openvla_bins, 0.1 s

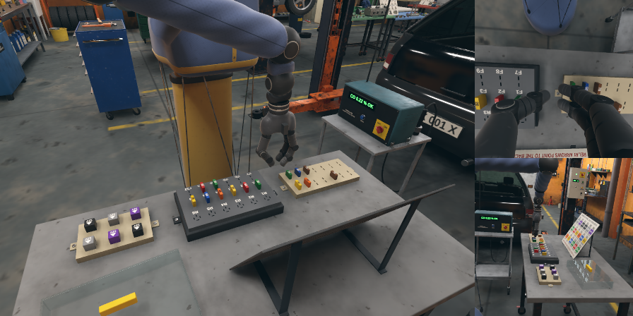R 127 5 895, 5 81 59, 93 -25 27, 13, tips 0 -18 176, 15 17 178, -15 17 178. Base. Camera 620, 0 -82 -57

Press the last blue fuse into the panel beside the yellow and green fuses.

143 126 133 128 128 128 21 128 128 128 128 128 128 128 128 128 128 128 128
